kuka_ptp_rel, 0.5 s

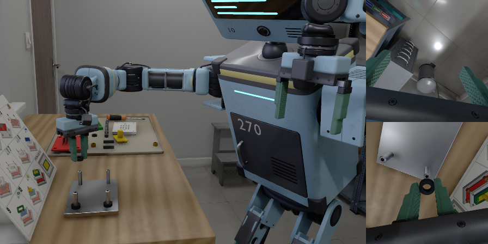R joints 110 48 -86 86 -91 92 -62, 557 -314 110, -1 1 -100, 98 18 -1, 23. L joints 10 128 43 122 -45 89 -129, 331 277 338, 0 0 -100, 0 100 0, 110. Torso joints 441. Base. Camera 898 630 491, -59 -76 -26, -80 60 5

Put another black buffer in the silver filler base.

R: PTP_REL {A1 -3.48, A2 -0.05, A3 -0.86, A4 -0.36, A5 -2.08, A6 -3.63, A7 -0.30}
R: GRIP(15.0)
